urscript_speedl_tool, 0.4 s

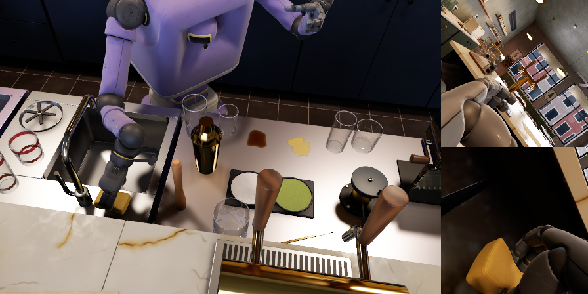R -290 964 595, -32 95 -5, -28 -15 -95, 34, tips 16 15 106, 26 64 107, 7 64 107. L 245 616 1002, -87 -11 -47, -48 -1 88, 83, tips 17 11 104, 26 -92 107, 7 -92 107. Camera 1212, 2 77 64, 100 -3 0

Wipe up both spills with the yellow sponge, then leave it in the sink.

speedl(in_tool([0.020, -0.069, -0.197, -0.44, 0.24, -0.33]), a=5) # right
rq_move(193) # right
set_thumb([0.002, -0.003, 0.002]) # right
set_index([0.000, 0.000, 0.000]) # right
set_middle([0.000, 0.000, 0.000]) # right
speedl(in_tool([0.000, 0.000, 0.000, 0.00, 0.00, 0.00]), a=5) # left
rq_move(0) # left
set_thumb([0.000, 0.000, 0.000]) # left
set_index([0.000, 0.000, 0.000]) # left
set_middle([0.000, 0.000, 0.000]) # left
